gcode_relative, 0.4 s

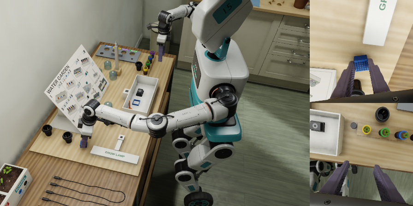R 290 -322 190, 0 0 -100, -25 -97 0, 60. L 692 222 41, 26 1 -97, -4 100 0, 31. Base. Camera 425 1026 1148, -6 -70 -71, -100 3 6

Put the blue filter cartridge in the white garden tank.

T2 G91 G1 X-18.7 Y-22.0 Z20.1 A0.0 B-0.1 C-1.5 S25.3
